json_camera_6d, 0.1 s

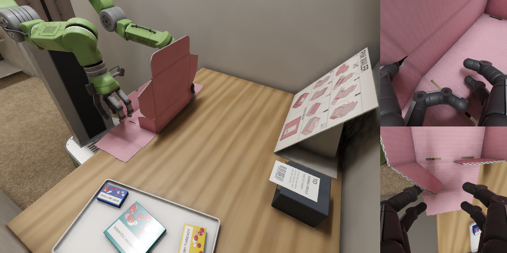R -251 -41 675, 18 80 58, 85 17 -50, 61, tips 18 -39 147, 18 38 147, -18 38 147, -18 -38 147. L -52 -136 850, 23 96 -12, -97 23 -4, 86, tips 18 37 140, 18 -65 146, -18 22 98, -18 46 147. Base. Camera 1318, 3 -73 -68
{"right": {"position": [-0.251, -0.041, 0.675], "rotation": [0.498, -0.577, 0.647, 0.848, 0.172, -0.501], "gripper": 0.061, "thumb": [0.018, -0.039, 0.147], "index": [0.018, 0.038, 0.147], "middle": [-0.018, 0.038, 0.147], "ring": [-0.018, -0.038, 0.147]}, "left": {"position": [-0.052, -0.136, 0.850], "rotation": [0.007, -0.127, -0.992, -0.972, 0.231, -0.036], "gripper": 0.086, "thumb": [0.018, 0.037, 0.140], "index": [0.018, -0.065, 0.146], "middle": [-0.018, 0.022, 0.098], "ring": [-0.018, 0.046, 0.147]}, "base": [0.000, 0.000, 0.000]}

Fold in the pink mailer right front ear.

{"right": {"position": [-0.230, -0.057, 0.680], "rotation": [0.499, -0.583, 0.642, 0.833, 0.117, -0.541], "gripper": 0.059, "thumb": [0.019, -0.038, 0.147], "index": [0.018, 0.039, 0.147], "middle": [-0.018, 0.038, 0.147], "ring": [-0.018, -0.039, 0.146]}, "left": {"position": [-0.055, -0.124, 0.865], "rotation": [-0.015, -0.101, -0.995, -0.970, 0.244, -0.010], "gripper": 0.083, "thumb": [0.018, 0.038, 0.140], "index": [0.018, -0.061, 0.147], "middle": [-0.018, 0.022, 0.098], "ring": [-0.018, 0.046, 0.149]}, "base": [0.000, 0.000, 0.000]}
